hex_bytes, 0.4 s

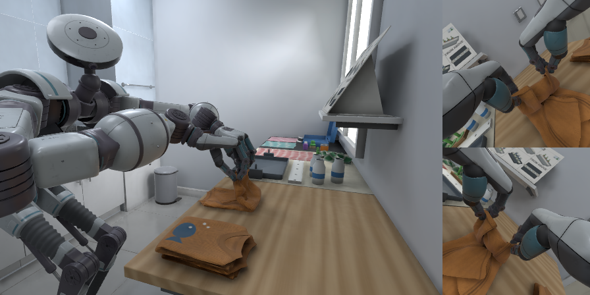R 54 237 773, 41 91 -5, 91 -41 7, 0, tips 22 46 153, 31 65 156, 6 63 154. L 88 237 895, 38 91 -18, -72 41 56, 0, tips 22 -51 151, 27 -71 155, 7 -68 153. Base. Camera 358, 0 19 98, 100 -1 0

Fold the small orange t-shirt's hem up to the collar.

88C63D8AD71E7A77EDFFF80080080080080080080080080089C9C18A98E57AD7FBFFF800800800800800800800800800800800800
